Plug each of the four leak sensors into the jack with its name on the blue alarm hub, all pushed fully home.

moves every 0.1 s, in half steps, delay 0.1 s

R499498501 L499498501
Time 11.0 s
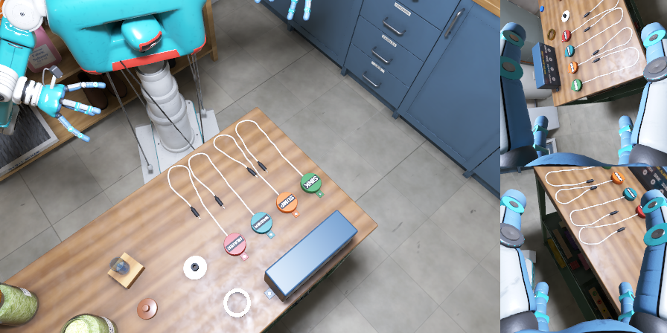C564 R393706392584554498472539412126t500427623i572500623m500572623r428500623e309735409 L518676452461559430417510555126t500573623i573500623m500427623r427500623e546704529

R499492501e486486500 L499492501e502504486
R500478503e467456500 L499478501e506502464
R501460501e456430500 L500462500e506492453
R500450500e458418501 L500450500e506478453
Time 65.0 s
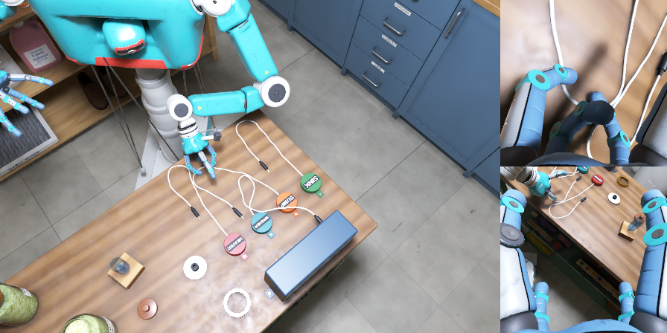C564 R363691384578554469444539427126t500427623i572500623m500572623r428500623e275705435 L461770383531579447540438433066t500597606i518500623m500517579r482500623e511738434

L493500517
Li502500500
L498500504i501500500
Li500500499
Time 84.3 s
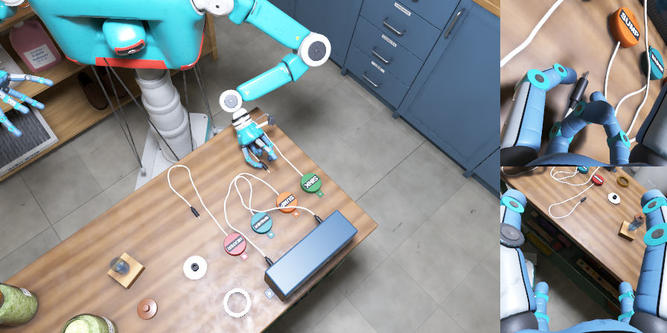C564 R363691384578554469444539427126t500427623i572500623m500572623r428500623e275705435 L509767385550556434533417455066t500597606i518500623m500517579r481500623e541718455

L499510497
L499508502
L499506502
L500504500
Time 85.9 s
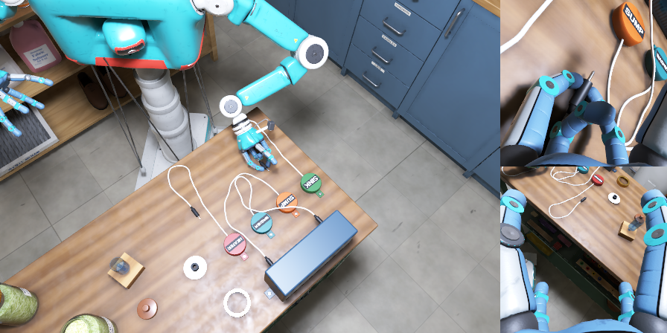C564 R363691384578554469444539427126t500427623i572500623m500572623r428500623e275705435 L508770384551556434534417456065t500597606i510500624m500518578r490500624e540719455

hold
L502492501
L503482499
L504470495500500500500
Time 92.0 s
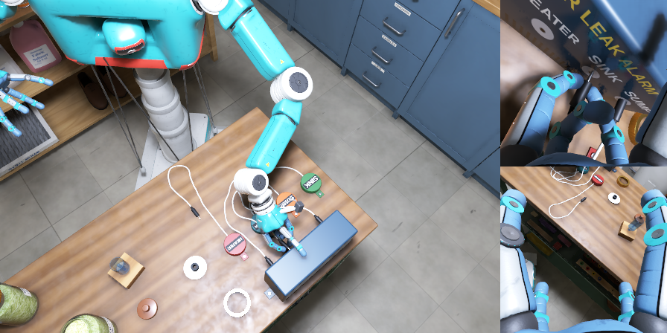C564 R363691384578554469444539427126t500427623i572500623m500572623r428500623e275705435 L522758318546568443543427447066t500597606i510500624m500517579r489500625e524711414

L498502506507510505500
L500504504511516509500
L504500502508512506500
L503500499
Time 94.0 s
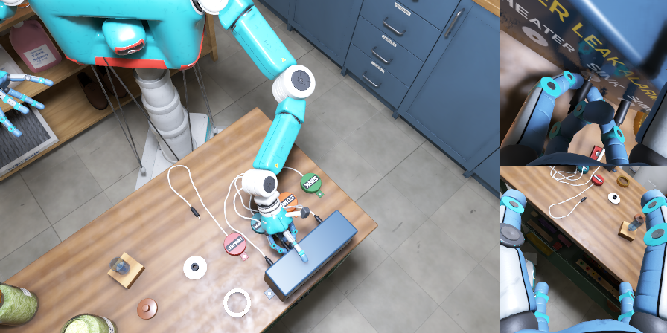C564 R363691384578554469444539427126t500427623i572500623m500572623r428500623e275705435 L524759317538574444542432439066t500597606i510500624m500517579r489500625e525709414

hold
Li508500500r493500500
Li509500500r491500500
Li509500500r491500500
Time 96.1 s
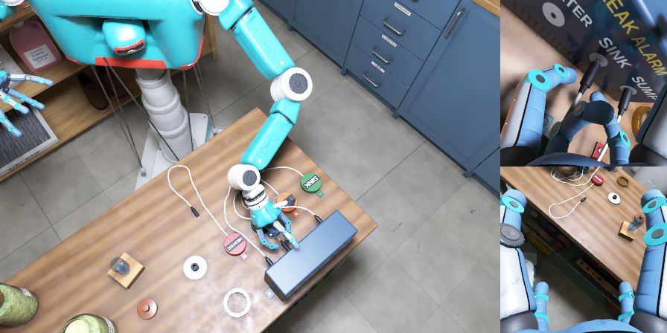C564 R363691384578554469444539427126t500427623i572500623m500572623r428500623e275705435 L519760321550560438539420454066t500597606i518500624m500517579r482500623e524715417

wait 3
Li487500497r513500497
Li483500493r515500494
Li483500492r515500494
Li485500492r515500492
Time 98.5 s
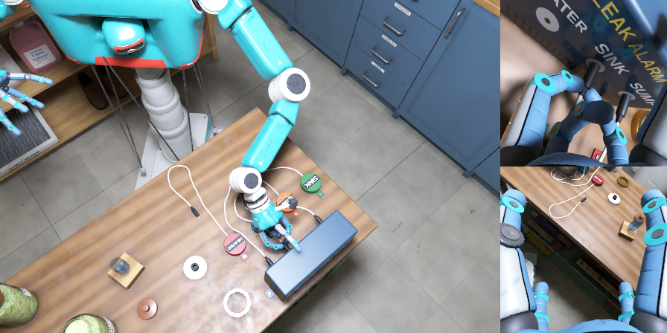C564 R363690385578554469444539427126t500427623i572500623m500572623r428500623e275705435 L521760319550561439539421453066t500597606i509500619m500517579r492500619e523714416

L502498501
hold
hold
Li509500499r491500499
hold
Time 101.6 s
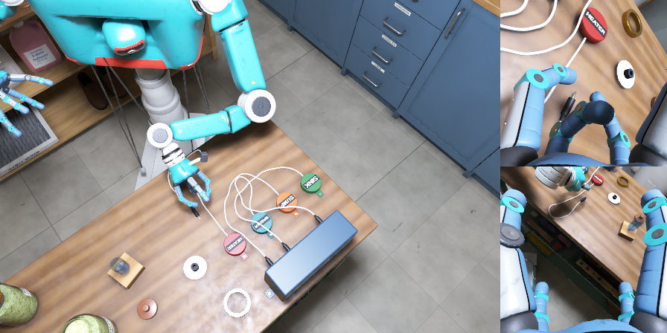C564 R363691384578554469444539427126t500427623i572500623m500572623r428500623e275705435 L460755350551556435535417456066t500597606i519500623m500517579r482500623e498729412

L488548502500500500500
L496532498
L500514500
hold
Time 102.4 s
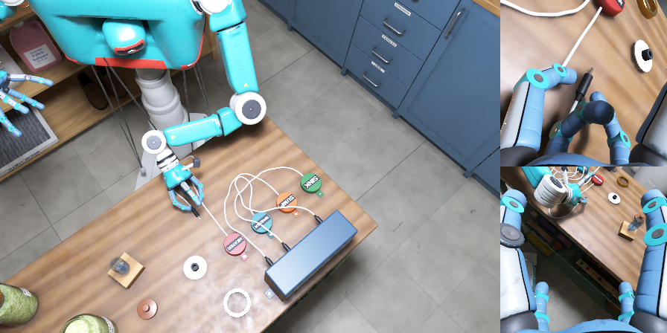C564 R363691384578554469444539427126t500427623i572500623m500572623r428500623e275705435 L456766351551556435535417456066t500597606i519500623m500517579r482500623e494733414

L506504476
L505508478498502499500
L503510488
L499508497
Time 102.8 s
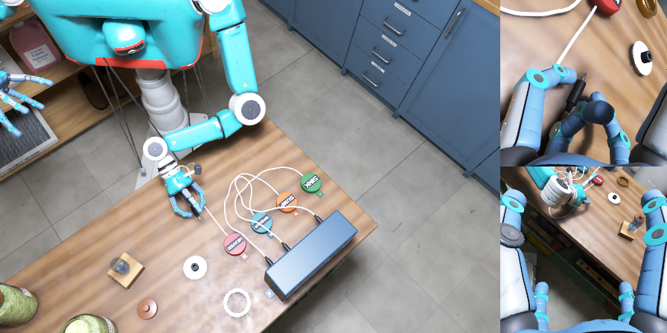C564 R363691384578554469444539427126t500427623i572500623m500572623r428500623e275705435 L457768346551555434534417456066t500597606i519500623m500517579r482500623e493732413

L499506502
L499506502
L500504500
L500502500
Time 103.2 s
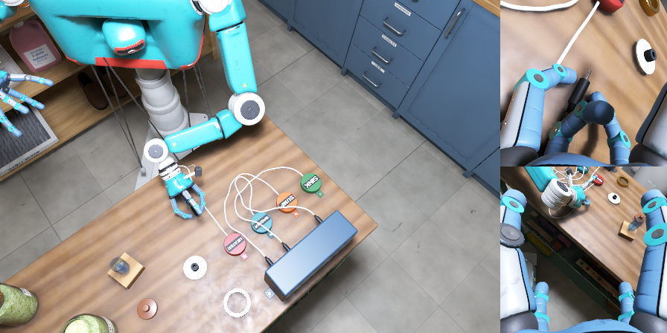C564 R363691384578554469444539427126t500427623i572500623m500572623r428500623e275705435 L457770346551555434534417456066t500597606i519500623m500517579r482500623e493732413

hold
L501500503
hold
hold
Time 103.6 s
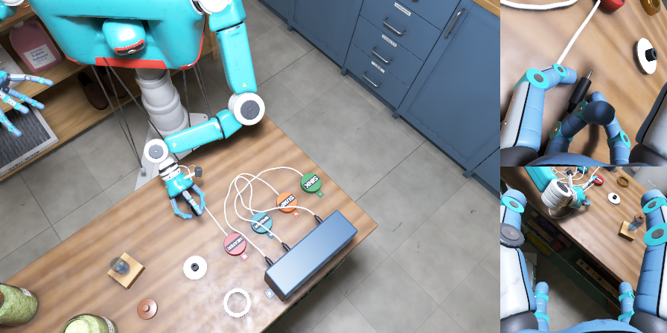C564 R363691384578554469444539427126t500427623i572500623m500572623r428500623e275705435 L457770346551555434534417456065t500597606i519500623m500518578r482500623e493732414

Li496500500r504500500
Li491500500r509500500
Li491500500r510500500
Li489500499r511500499
Li491500498r509500498
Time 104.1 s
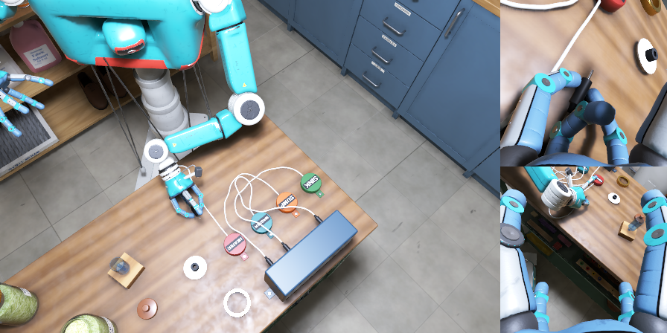C564 R363691384578554469444539427126t500427623i572500623m500572623r428500623e275705435 L457770346551556434534417456065t500597606i512500624m500518578r489500624e493732414

Li487500496r513500495
Li485500494r515500493
Li485500493
hold
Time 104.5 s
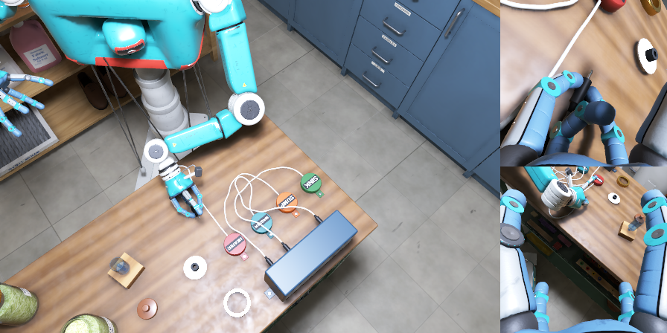C564 R363691384578554469444539427126t500427623i572500623m500572623r428500623e275705435 L457770346551556434534417456065t500597606i510500625m500518578r490500625e493732414

Lr515500492
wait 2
L502490501
L503482499
L504468495500500500500
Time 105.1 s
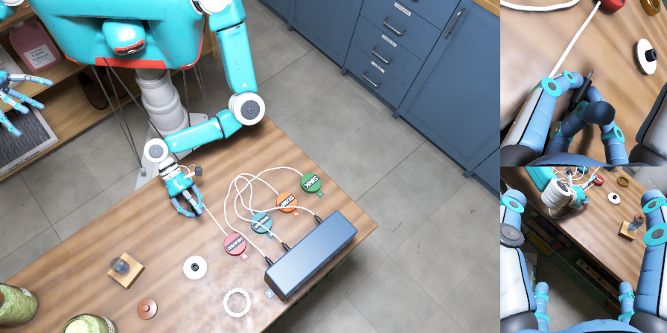C564 R363691384578554469444539427126t500427623i572500623m500572623r428500623e275705435 L457769346551556434534417456066t500597606i510500625m500517579r490500625e493732413

L510456491
L529452484502500501500
L548458475
L565464465504500502500
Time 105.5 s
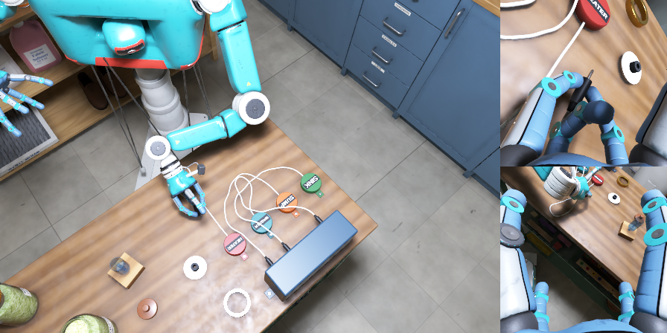C564 R363691384578554469444539427126t500427623i572500623m500572623r428500623e275705435 L463760342551557435535418455066t500597606i510500625m500517579r490500625e499728411

L578470460503500503500
L585474460503500503500
L589480466503500503500
L591484476505498504500
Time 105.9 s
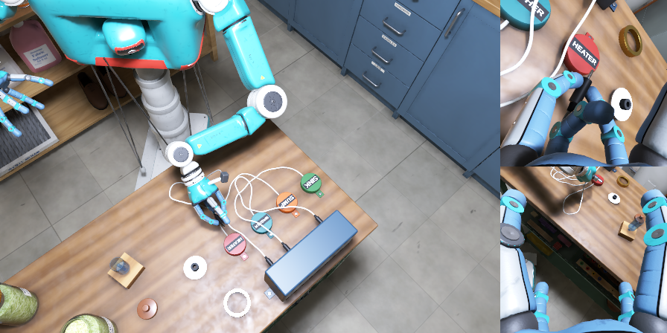C564 R363691384578554469444539427126t500427623i572500623m500572623r428500623e275705435 L481755334549560437537420453066t500597606i510500625m500517579r490500625e511722412

L594488489
L596492505504500502500
L595494517505500504500
L592498529505500504500
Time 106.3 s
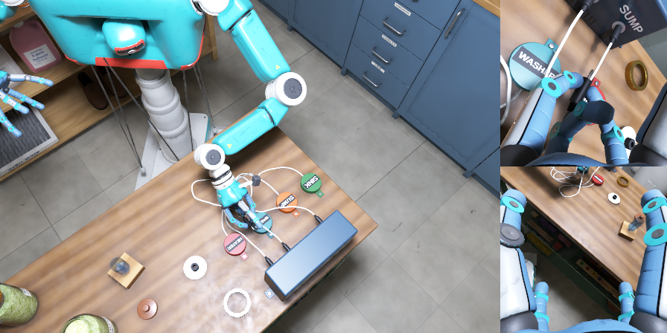C564 R363691384578554469444539427126t500427623i572500623m500572623r428500623e275705435 L499754333548563439539422451066t500597606i510500625m500517579r490500625e521717416

L590502535504500502500
L583506529504500502500
L576506520503500503500
L563510501
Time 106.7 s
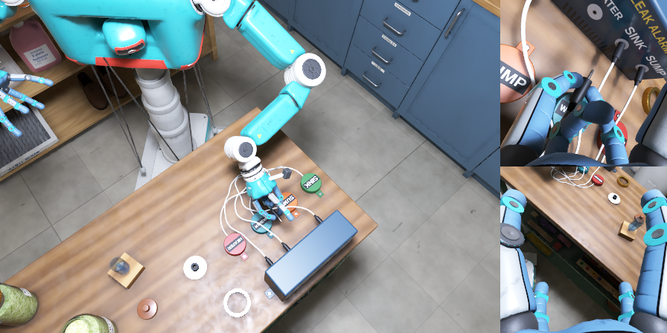C564 R363691384578554469444539427126t500427623i572500623m500572623r428500623e275705435 L520755340547566441541425448066t500597606i510500625m500517579r490500625e536710429

L548514486
L530514480
L516508483
L506502492
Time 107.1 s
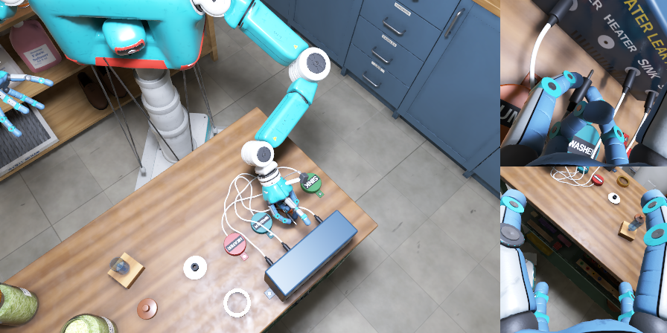C564 R363691384578554469444539427126t500427623i572500623m500572623r428500623e275705435 L527758337547566441541425448066t500597606i510500625m500517579r490500625e537709430

L503500499
hold
hold
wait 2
L509496489502498501500
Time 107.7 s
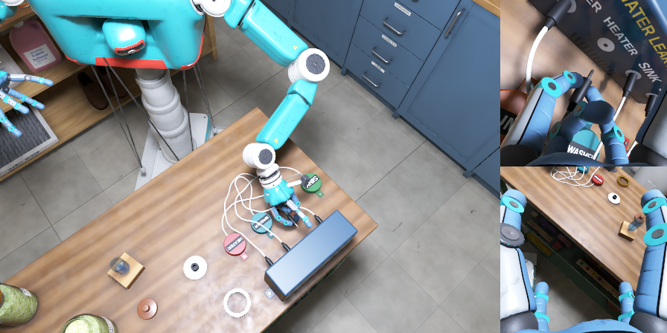C564 R363691384578554469444539427126t500427623i572500623m500572623r428500623e275705435 L528758336547566441541425448066t500597606i510500625m500517579r490500625e537709429

L518496477502496501500
L521494472502494501500
L520496474
L515498480500498500500
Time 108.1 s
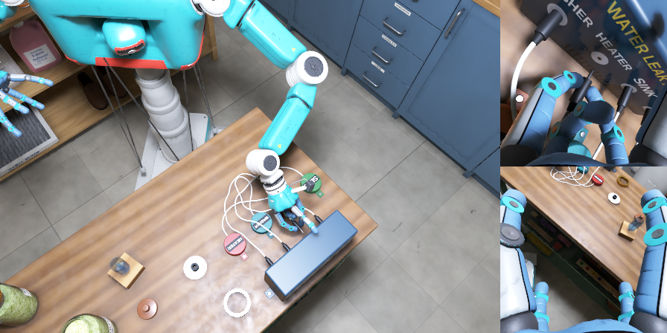C564 R363691384578554469444539427126t500427623i572500623m500572623r428500623e275705435 L532758331548567444543426448066t500597606i510500625m500517579r490500625e535709425

L509500489
L506500492
L503502493
L503502493
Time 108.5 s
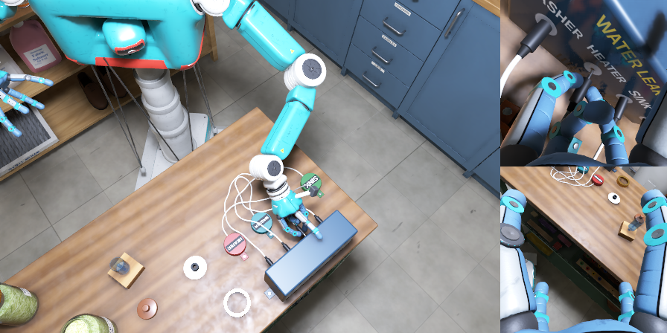C564 R363691384578554469444539427126t500427623i572500623m500572623r428500623e275705435 L534759328548567444543426449066t500597606i510500625m500517579r490500625e534709424

L504498495
L503496497
hold
hold
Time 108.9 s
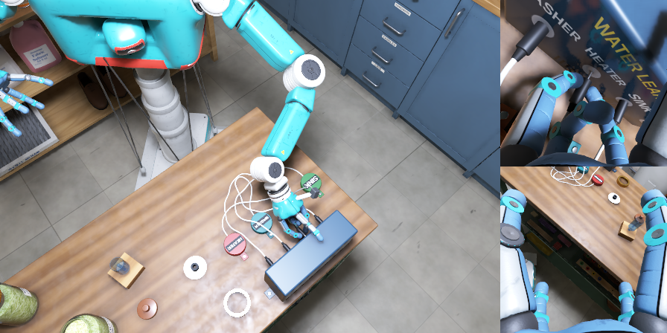C564 R363691384578554469444539427126t500427623i572500623m500572623r428500623e275705435 L534759328548567444543426448066t500597606i510500625m500517579r490500625e533709423

L503498497
L504498495
L505496493
hold
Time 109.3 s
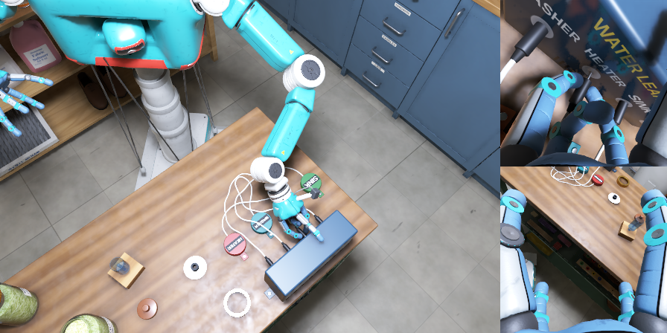C564 R363691385578554469444539427126t500427623i572500623m500572623r428500623e275705435 L534759327548567444543426448066t500597606i510500625m500517579r490500625e533709423

L504496495
hold
hold
L505496493509500489500
L503498493519500476500
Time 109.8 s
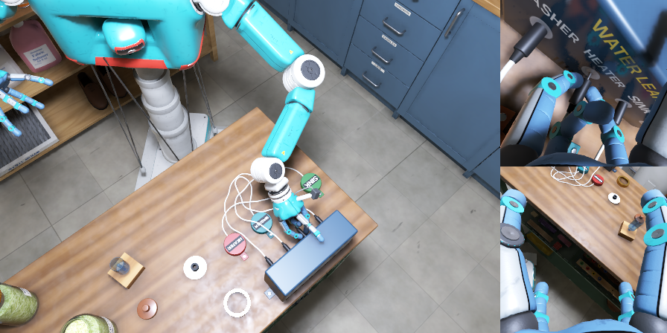C564 R363690385578554469444539427126t500427623i572500623m500572623r428500623e275705435 L534759327549568445543426448066t500597606i510500625m500517579r490500625e532709422

L501498492522500470500
L501498494519500476500
L503496497504500495500
L505496498487500516500
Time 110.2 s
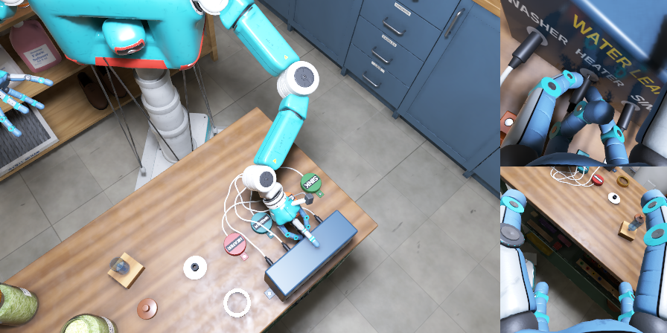C564 R363691384578554469444539427126t500427623i572500623m500572623r428500623e275705435 L535759327560566454531428438066t500597606i510500625m500517579r490500624e528708416

L507496499477500527500
L506496501475500528500
L506496501475500528500
L507496499477500529500
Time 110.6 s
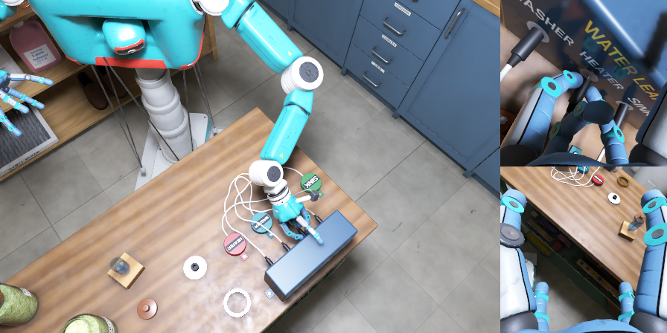C564 R363691385578554469444539427126t500427623i572500623m500572623r428500623e275705435 L535759327548568444544426449066t500597606i510500625m500517579r490500624e534709424

L506496501477500529500
L506496501478500525500
L503496497493500506500
L502496496512500483500
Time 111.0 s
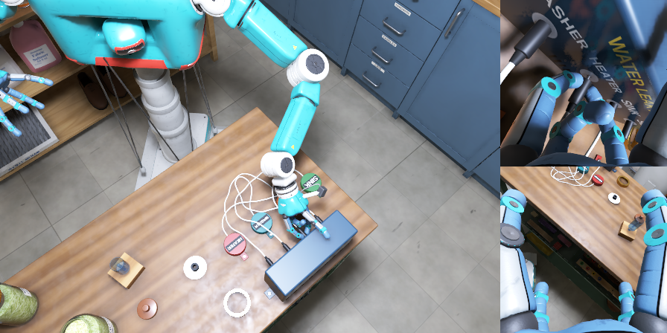C564 R363690385578554469444539427126t500427623i572500623m500572623r428500623e275705435 L535759327535566434557429459066t500597606i510500625m500517579r490500624e536710429

L501498494521500472500
L501498494521500472500
L502496496514500482500
hold
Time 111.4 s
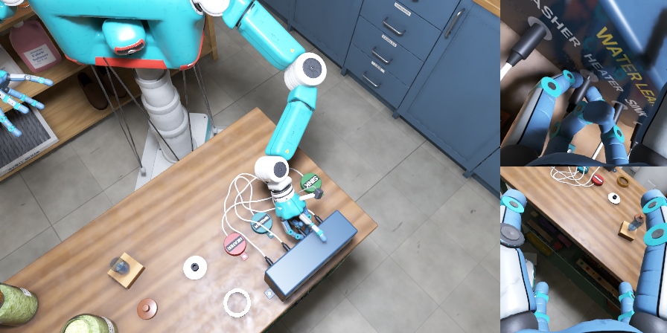C564 R363691384578554469444539427126t500427623i572500623m500572623r428500623e275705435 L535759326547567443545426449066t500597606i511500625m500517579r490500624e533709423

hold
Li502500500r498500499
Li510500500r491500500
Lr491500500
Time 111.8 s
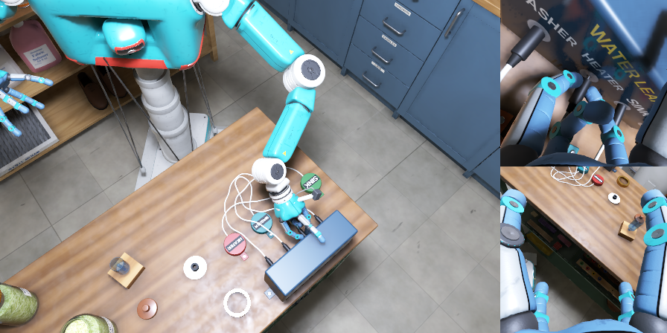C564 R363691384578554469444539427126t500427623i572500623m500572623r428500623e275705435 L535759326548568444544426448066t500597606i512500625m500517579r489500624e533708423

Li509500500r490500500
Li503500499r495500500
Li500500499r499500500
Li498500499
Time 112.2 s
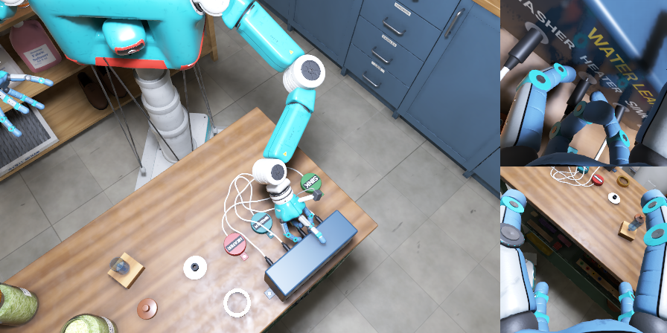C564 R363691384578554469444539427126t500427623i572500623m500572623r428500623e275705435 L535759326548568444544426449066t500597606i519500624m500517579r481500624e533708422

Lr501500499
Lr501500499
hold
Li500500499
hold
L499498502
L496498505496500498500
L491500511495500496500
L487502520493500495500e502516516
